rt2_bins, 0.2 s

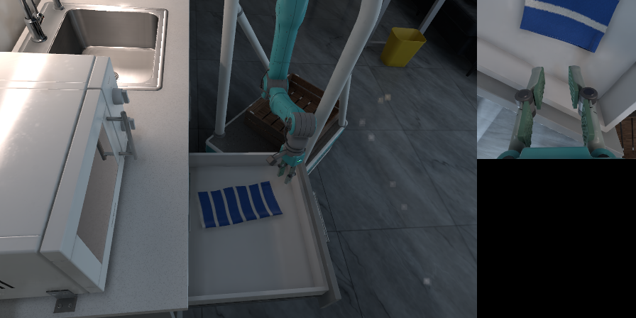R 632 309 748, 13 10 -99, -26 -96 -13, 29. Camera 1255 478 1629, -51 -31 -80, -63 77 11

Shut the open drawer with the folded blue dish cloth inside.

0 126 147 139 128 120 153 179
